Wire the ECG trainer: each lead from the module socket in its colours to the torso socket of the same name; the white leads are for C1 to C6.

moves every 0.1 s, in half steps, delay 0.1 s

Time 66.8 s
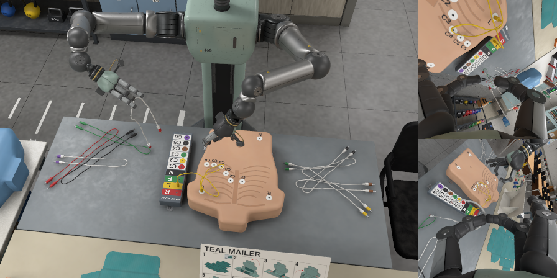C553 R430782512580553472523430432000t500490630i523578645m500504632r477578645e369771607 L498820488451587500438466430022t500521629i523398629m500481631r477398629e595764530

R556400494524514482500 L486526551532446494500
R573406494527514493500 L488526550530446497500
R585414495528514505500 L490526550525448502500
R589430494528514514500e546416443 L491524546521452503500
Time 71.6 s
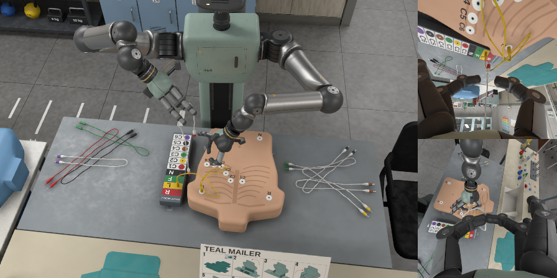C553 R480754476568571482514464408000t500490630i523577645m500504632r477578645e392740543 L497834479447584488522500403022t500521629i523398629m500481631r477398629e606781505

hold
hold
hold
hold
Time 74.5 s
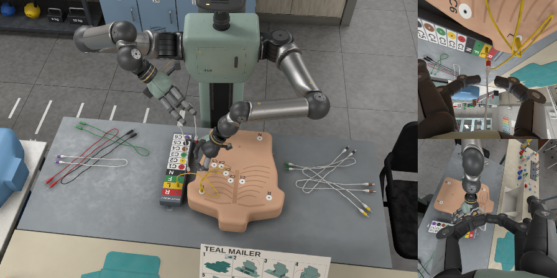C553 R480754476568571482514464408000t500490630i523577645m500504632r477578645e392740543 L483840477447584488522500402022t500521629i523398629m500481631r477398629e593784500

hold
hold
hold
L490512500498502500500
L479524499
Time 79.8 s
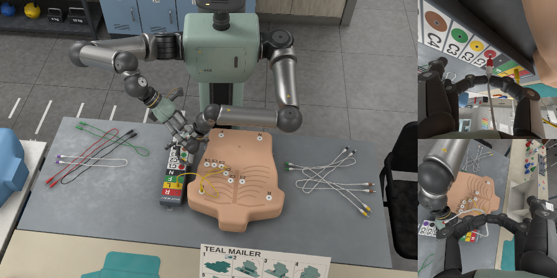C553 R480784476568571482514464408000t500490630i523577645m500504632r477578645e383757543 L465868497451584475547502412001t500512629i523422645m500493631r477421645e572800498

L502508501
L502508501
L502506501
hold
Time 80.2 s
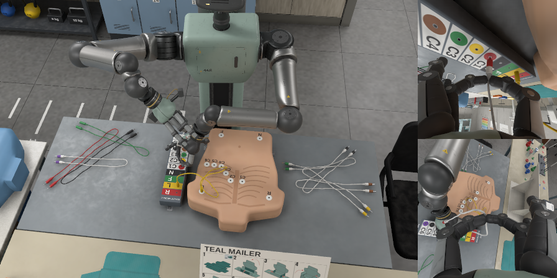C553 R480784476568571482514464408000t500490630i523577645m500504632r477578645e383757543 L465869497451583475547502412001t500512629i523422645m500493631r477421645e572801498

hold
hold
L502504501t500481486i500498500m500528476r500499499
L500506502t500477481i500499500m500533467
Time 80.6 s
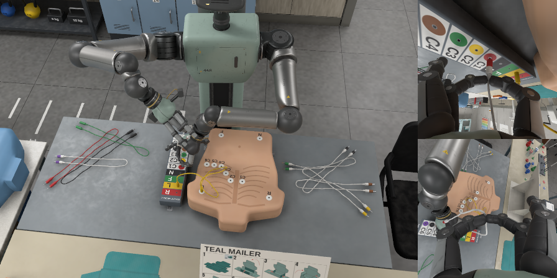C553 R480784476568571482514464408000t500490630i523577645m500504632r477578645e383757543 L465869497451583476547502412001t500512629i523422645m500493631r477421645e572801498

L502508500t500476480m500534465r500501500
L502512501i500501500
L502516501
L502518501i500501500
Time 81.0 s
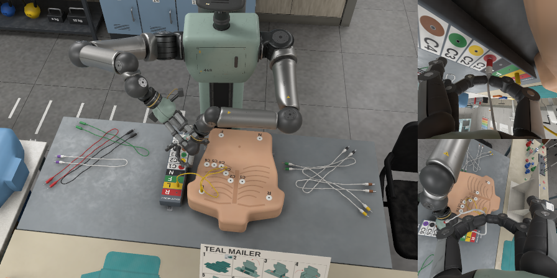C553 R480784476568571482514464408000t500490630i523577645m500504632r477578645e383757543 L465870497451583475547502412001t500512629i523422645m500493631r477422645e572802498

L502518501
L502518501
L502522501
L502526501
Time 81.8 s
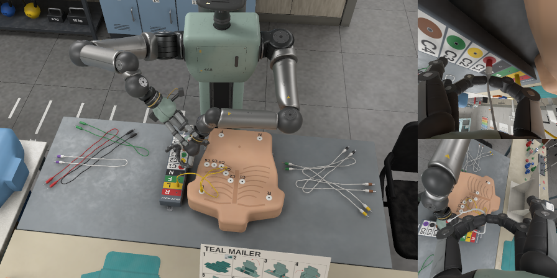C553 R480784476568571482514464408000t500490630i523577645m500504632r477578645e383757543 L465871497450583475547502412002t500512628i523423645m500492630r477422645e573803498

L502498501501500498500t500476482m500535467
hold
hold
hold
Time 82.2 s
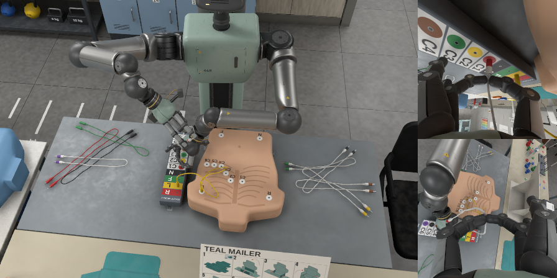C553 R480784476568571482514464408000t500490630i523577645m500504632r477578645e383757543 L465871497451584475547502412001t500511629i523423645m500493631r477422645e572803498

hold
Lt500476480m500535465
Lt500480484i500496498m500531471r500497499
Lt500490492i500486493m500516487r500488493
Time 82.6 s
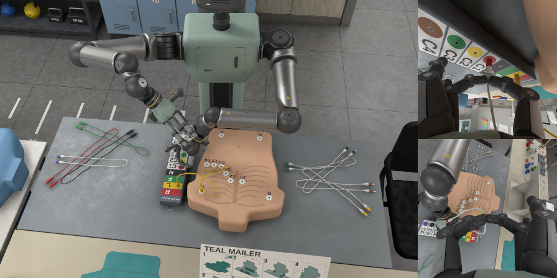C553 R480784476568571482514464408000t500490630i523577645m500504632r477578645e383757543 L465871497451584475547502412001t500511629i523421644m500493631r477420644e572803498

Lt500502499i500480489m500498498r500479487
L502502501t500505500i500482488m500493499r500483489
Lt500506500i500487491m500491500r500488491
Lt500506501m500492501r500492494
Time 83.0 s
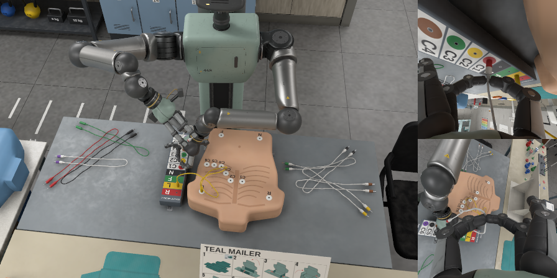C553 R480784476568571482514464408000t500490630i523577645m500504632r477578645e383757543 L465872497451584475547502412008t500514629i523403634m500488630r477403633e572803498

Lt500503501m500497501
L503498503t500501500i500497497
L514486505t500503500m500498500
L529468507t500504500m500496500
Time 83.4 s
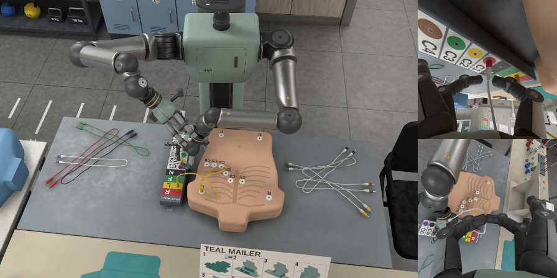C553 R480784476568571482514464408000t500490630i523577645m500504632r477578645e383757543 L466871497451584475548502412015t500517629i523398630m500485631r477397629e573802498

L546450501500502500500
L558438492500504500500
L568428483500510500500t500501500
L575418471500518500500
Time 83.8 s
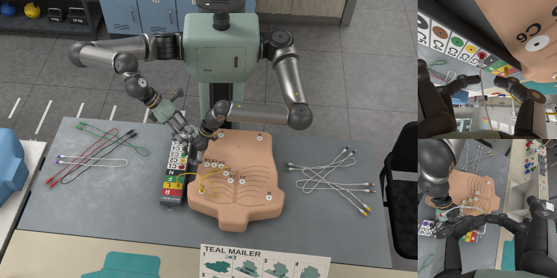C553 R480784476568571482514464408000t500490630i523577645m500504632r477578645e383757543 L478858495450583477544501410022t500521629i523398629m500481631r477397629e586795498

L579412462500526498500
L578412456500530498500e587448528
L567416454500532500500e571452528
L554422453500532500500e547460521
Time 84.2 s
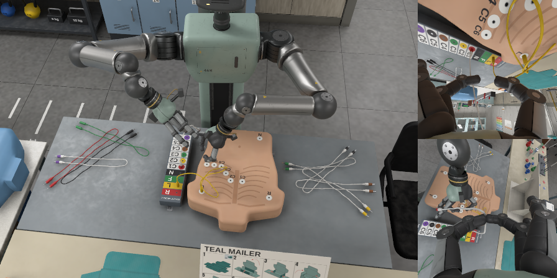C553 R480784476568571482514464408000t500490630i523577645m500504632r477578645e383758543 L494839486447584487524501403022t500521629i523398629m500481631r477397629e605784504

L534434461500526500500e519462512
L512450472500518500500e496472501
L499472486500512498500e488486495
L497486495
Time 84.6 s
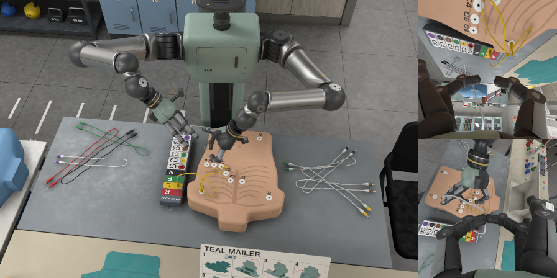C553 R480784476568571482514464408000t500490630i523577645m500504632r477578645e383757543 L498828479446584496508500400022t500521629i523398629m500481631r477397629e607778505

L500498502500500500500
hold
hold
hold
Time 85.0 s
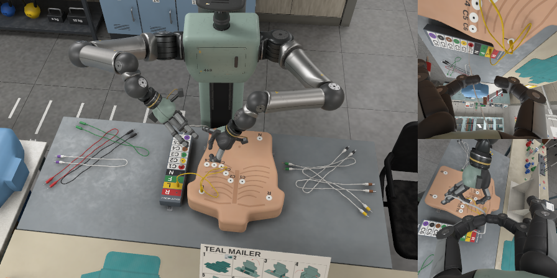C553 R480784476568571482514464408000t500490630i523577645m500504632r477578645e382757543 L498828479446584496508500400022t500521629i523398629m500481631r477397629e606777505

L507484502
L513468503
L513462503
L511466503
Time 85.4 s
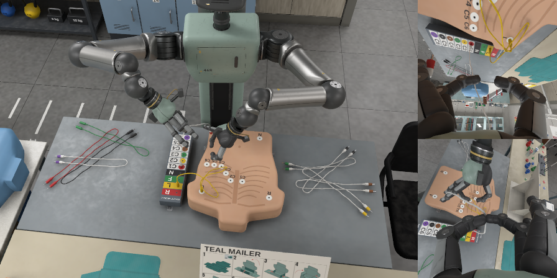C553 R480784476568571482514464408000t500490630i523577645m500504632r477578645e382757543 L500823480446584496508500400022t500521629i523398629m500481631r477397629e608775506

L507476502
L502486501
L500492502
hold
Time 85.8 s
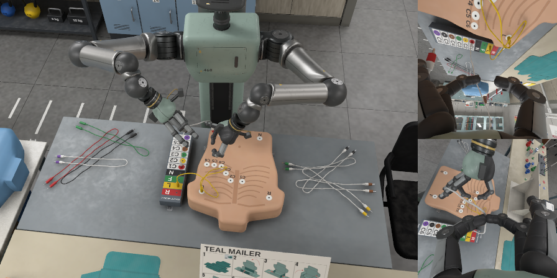C553 R480784476568571482514464408000t500490630i523577645m500504632r477578645e383757543 L500819480446584496508501400022t500521629i523398629m500481631r477397629e608773506

hold
hold
L504508493491500496500t500502500m500498500
L508520482481500490500
L510530473476500485500
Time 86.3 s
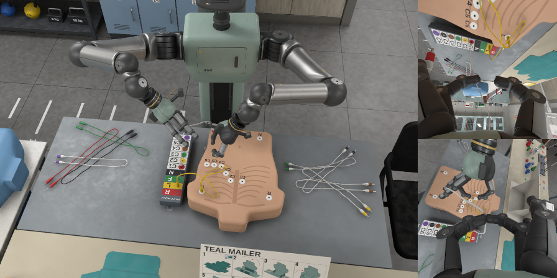C553 R480784476568571482514464408000t500490630i523577645m500504632r477578645e383757543 L501821477449585490508493401024t500522629i523398629m500480631r477397629e607772506

L511534468473500482500
L512536466468500481500
L512534466469500483500
L511528470474500486500
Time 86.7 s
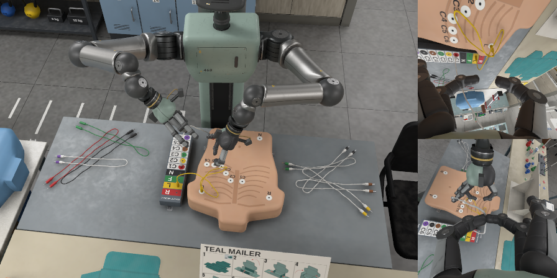C553 R480784476568571482514464408000t500490630i523577645m500504632r477578645e383757543 L503829469460587471506471404026t500522629i523398629m500479631r477397629e603771505

L509522479481500488500
L506512490488500495500
hold
hold
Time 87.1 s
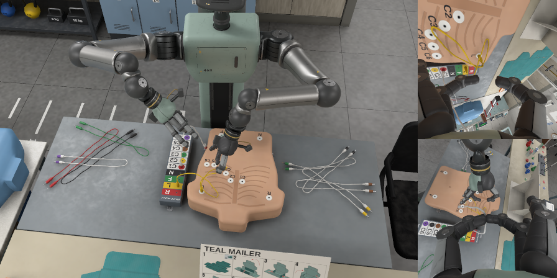C553 R480784476568571482514464408000t500490630i523577645m500504632r477578645e383757543 L504833466465586463504462408026t500523629i523398629m500479631r477397629e602772504

hold
Lt500500501i500501501r500501501
Lt500488504i500510509m500503505r500513510
Lt500472511i500543524m500506516r500543524
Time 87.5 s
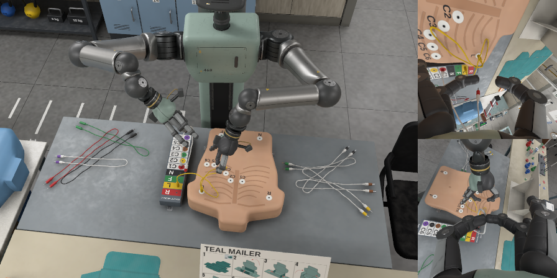C553 R480784476568571482514464408000t500490630i523577645m500504632r477578645e382757543 L504833466465586463504462408026t500523629i523398630m500479631r477398629e602772504

Lt500455508i500575527m500510522r500574527
Lt500446497i500583518m500511518r500581517
Li500554505
Li500526498m500508502
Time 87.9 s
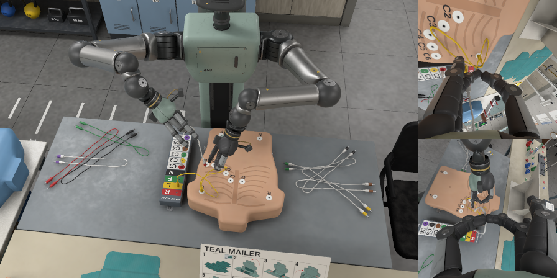C553 R480784476568571482514464408000t500490630i523577645m500504632r477578645e383757543 L504833466464586463504462408000t500486644i523474658m500477656r477469658e602772504

Lt500480486i500506499m500515499
Lt500491493i500504496m500520495r500507496
Lt500503498i500503484m500525482r500507484
Lt500515500i500501465m500522463r500503465
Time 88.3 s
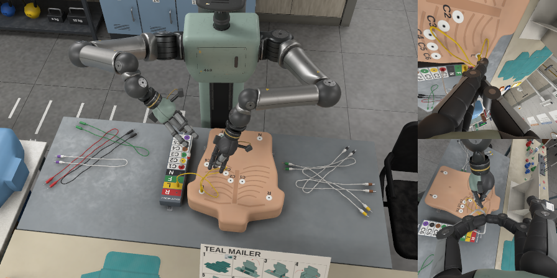C553 R480784476568571482514464408000t500490630i523577645m500504632r477578645e383757543 L504833466464586463504462408000t500480643i523497652m500472655r477495652e602772504

Lt500520500i500495458m500515455r500497458
Lt500518502i500490471m500514462r500491471
Lt500514503m500513475
Lt500510502m500502493
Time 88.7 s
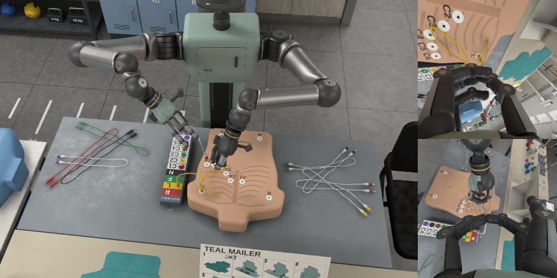C553 R480784476568571482514464408000t500490630i523577645m500504632r477578645e383757543 L504833466464586463504462408000t500496643i523493612m500486614r477492612e602772504

Lt500506501i500496497m500501496r500497497
Lt500504501i500498496r500498496
Lt500502502m500502496
hold
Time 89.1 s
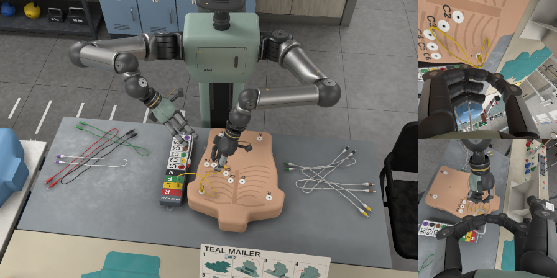C553 R480784476568571482514464408000t500490630i523577645m500504632r477578645e383757543 L504833466464586463504462408000t500501644i523489608m500487610r477489608e602772504

L503494503502500501500
L501484506510500506500m500501499
L500472506519500510500
L500462508526500514500t500499501m500501499
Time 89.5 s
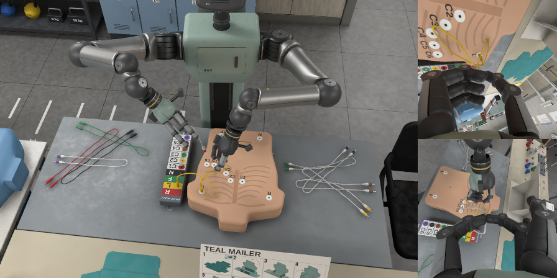C553 R480784476568571482514464408000t500490630i523577645m500504632r477578645e382757543 L504829466461587470506470405000t500501644i523489608m500488609r477489608e603772505

L500456510529500517500e515490509
L499454513530500519500e513480511
L499454511529500517500t500499500e511480510
L500462510524500515500
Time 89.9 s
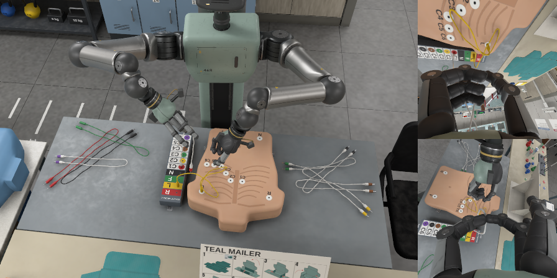C553 R480784476568571482514464408000t500490630i523577645m500504632r477578645e383757543 L504821469451586487508489401000t500501645i523489608m500488608r477489608e607768507

L501474506517500510500
L501488504
hold
L501500504500500500500
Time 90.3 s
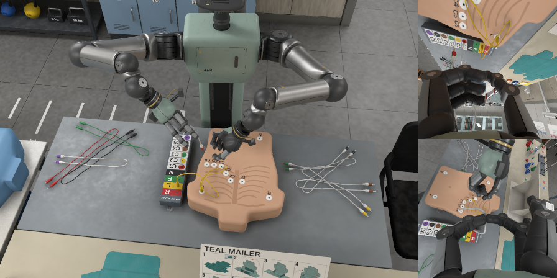C553 R480784476568571482514464408000t500490630i523577645m500504632r477578645e383757543 L503817469446584495509500400000t500500645i523489608m500488608r477489608e607768507

hold
hold
hold
Lt500502500i500499503m500500502r500499503
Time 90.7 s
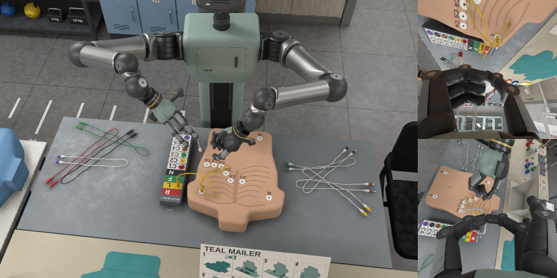C553 R480784476568571482514464408000t500490630i523577645m500504632r477578645e383757543 L503817470446584496509500400000t500500645i523489608m500488608r477489608e607768507

Lt500517505i500488520m500494517r500488520
Lt500544507i500455536m500473535r500457536
Lt500562503i500426527m500448536r500421524
Lt500563496i500428509m500444522r500422504
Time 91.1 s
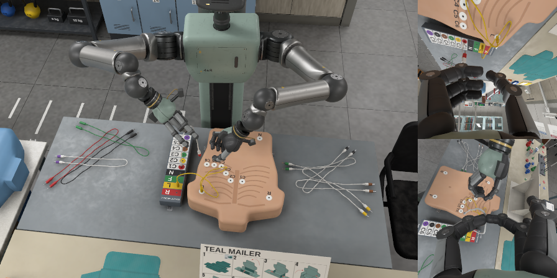C553 R480784476568571482514464408000t500490630i523577645m500504632r477578645e383757543 L503817470446584495509500400028t500521651i523468637m500476634r477468637e607768507

Li500447488r500450490
Li500473486r500480489
Li500487490r500492494
Lt500504498r500494496
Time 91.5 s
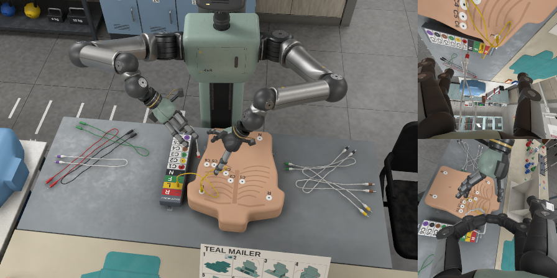C553 R480784476568571482514464408000t500490630i523577645m500504632r477578645e383757543 L503817470446584495509500400126t500573647i523401632m500427647r477403633e607768507

L501498504t500501499m500501500r500495496
L496502517t500497499m500504500
L489506538t500493499m500508499r500499499
L487508547t500490499m500510499
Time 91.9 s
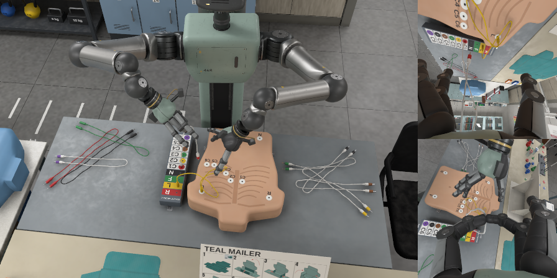C553 R480784476568571482514464408000t500490630i523577645m500504632r477578645e383757543 L503817472446584496509500400126t500573646i523398629m500429647r477398629e608769507

L487508547t500490499m500510499
L491506531t500491500m500510500
Lt500493500m500510500
Lt500493500m500511500
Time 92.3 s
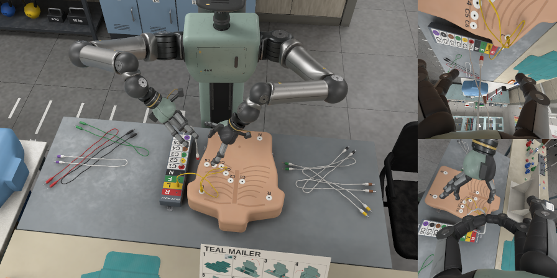C553 R480784476568571482514464408000t500490630i523577645m500504632r477578645e383757543 L500819480446584495509500400102t500562645i523398629m500442646r477397629e608770507

Lt500494500m500512500
L503498503t500493500m500512497
Lt500493500m500512492
Lt500492500m500512488
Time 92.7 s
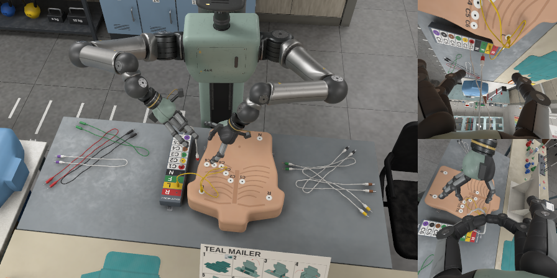C553 R480784476568571482514464408000t500490630i523577645m500504632r477578645e383757543 L500819480446584495509500400078t500554645i523398629m500458644r477397629e608770507

Lt500491499m500511487
Lt500491496m500510491
Lt500491493m500510495
Lt500491490m500510498
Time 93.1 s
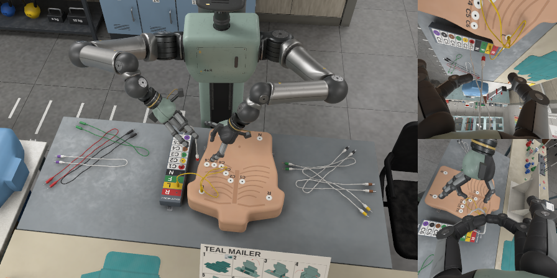C553 R480784476568571482514464408000t500490630i523577645m500504632r477578645e383757543 L500819479446584495509500400058t500546644i523398629m500470632r477397629e608770507

Lt500490487m500506499
Lt500490489m500505500
Lt500490493m500504500
Lt500492497
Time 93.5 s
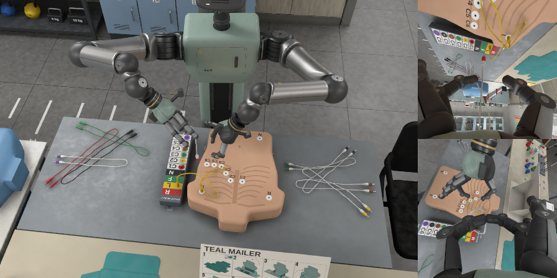C553 R480784476568571482514464408000t500490630i523577645m500504632r477578645e383757543 L500819479446584495509500400035t500532629i523398629m500478631r477397629e608770507

Lt500493500
Lt500494500
L495508505t500494500
L486524512500500502500t500496500
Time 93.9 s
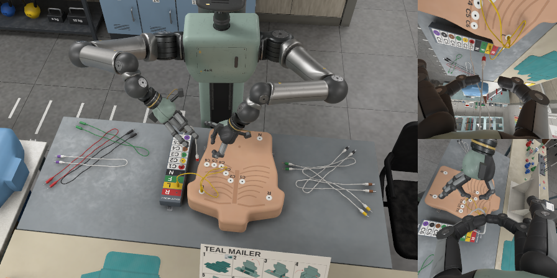C553 R480784476568571482514464408000t500490630i523577645m500504632r477578645e383757543 L500819480446584495509500400027t500525629i523398629m500480630r477397629e608771507

L481536515t500499500
L477540514t500498499i500501502m500506498r500502502
L469538510t500499500i500499500m500501500r500500501
L463534507t500498499i500500501m500503499
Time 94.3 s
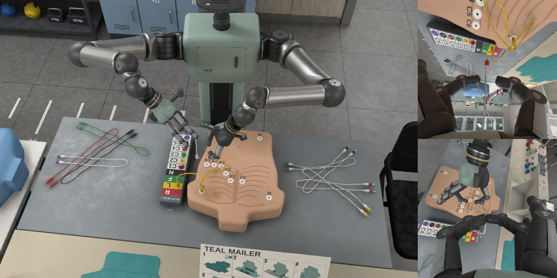C553 R480784476568571482514464408000t500490630i523577645m500504632r477578645e383757543 L495827482445584496509501400022t500523629i523398629m500482630r477398629e604775504

L462526503t500499500m500498501
L461518501m500498501e466506486
L471512501r500499499e473500490
L482506500i500499499m500500501r500499499
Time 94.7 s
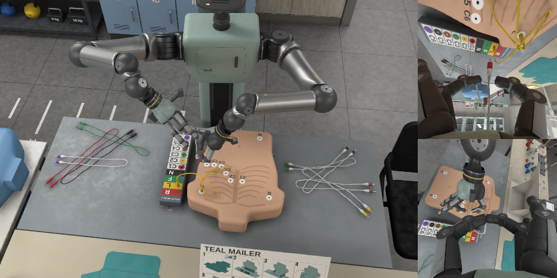C553 R480784476568571482514464408000t500490630i523577645m500504632r477578645e383757543 L486833482446584496509501400022t500522629i523398630m500482630r477399630e597777501

L490500502t500496500m500504500
Lt500495500m500505500
L502498501m500505500
Lt500496500m500505500
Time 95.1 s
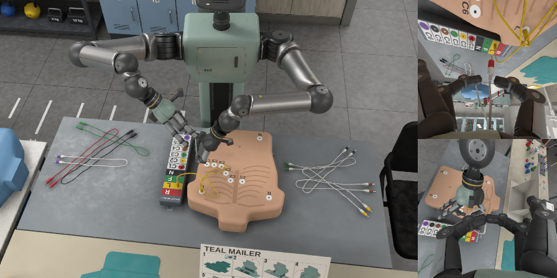C553 R480784476568571482514464408000t500490630i523577645m500504632r477578645e383757543 L484834482446584496509501400016t500519629i523397629m500485631r477399631e596777501

Lm500505500
Lt500497501m500505500
Lt500496500m500505500
Lt500496500m500505500
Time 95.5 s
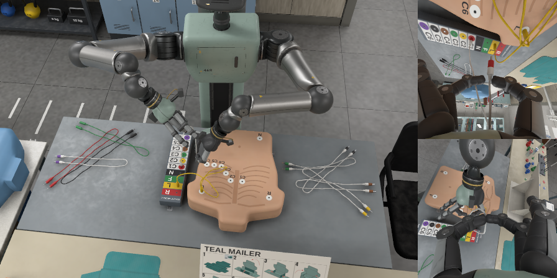C553 R480784476568571482514464408000t500490630i523577645m500504632r477578645e383757543 L484834482445584496509501400007t500515629i523397629m500490631r477399631e596777501

Lt500495500m500505500
Lt500495500
Lt500498498i500501501m500505497
Lt500493495i500505504m500513492r500501501
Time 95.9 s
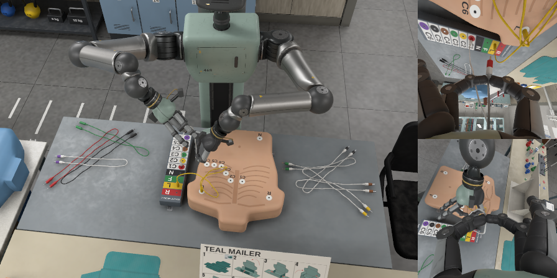C553 R480784476568571482514464408000t500490630i523577645m500504632r477578645e383757543 L484834482445584496509501400001t500512630i523397629m500493632r477399631e596777501

Lt500488492i500506505m500520486r500504504
Lt500487491i500506505m500521485r500507506
Li500506505r500508506
Li500506505r500506505
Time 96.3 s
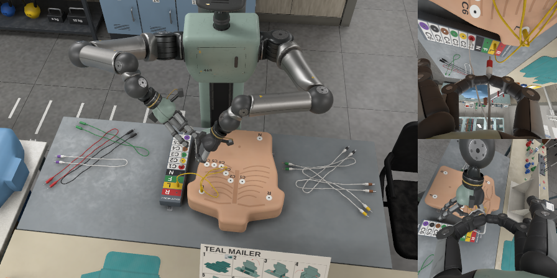C553 R480784476568571482514464408000t500490630i523577645m500504632r477578645e383757543 L484834482445584496509501400001t500512630i523403634m500494632r477404635e596777501

Lt500486491i500507505r500506504
Li500507505r500506504
hold
R506502500502500501500 L516498500i500505503m500521484r500505503
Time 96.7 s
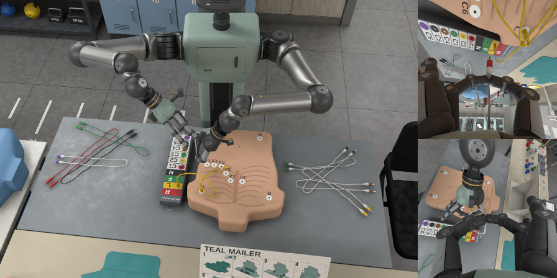C553 R480784476568571482514464408000t500490630i523577645m500504632r477578645e383757543 L484834482445584496509501400000t500512630i523410639m500494632r477411640e596777501

R515510494506498507500 L540498494500498500500
R530516486509496510500 L565498488500492500500
R542520477512494514500 L586496483500488500500i500503501r500503501
R554526470514492515500 L602498479502480500500
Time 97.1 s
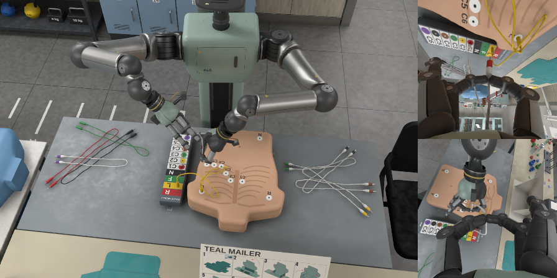C553 R485788473563577489519471406000t500490630i523577645m500504632r477578645e390753536 L497833479446584493514500401000t500512630i523415642m500494632r477415642e607778505

R568532460517492518500 L615504475502474500500i500503502r500503501
R575546454517492520500 L614520478502472500500i500505502r500504502e581512552
R581562453517492520500 L608540479502472500500r500505502
R570570458517492518500e629488437 L584556483500480500500i500502501
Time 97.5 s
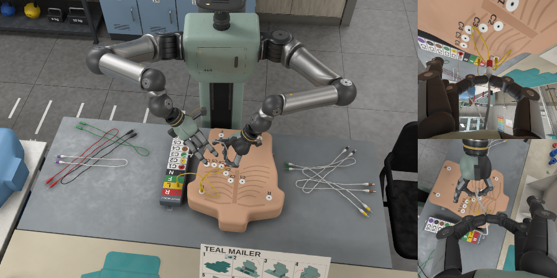C553 R499797464553584502527486405000t500490630i523577645m500504632r477578645e414747519 L518836474448584484531502405000t500512630i523419644m500494632r477419644e625781517

R552572469515494517500 L555570490500490498500i500502501
R532560480509496512500 L526564496
R516546490506498507500 L508550500
R503526497503498503500 L499530502
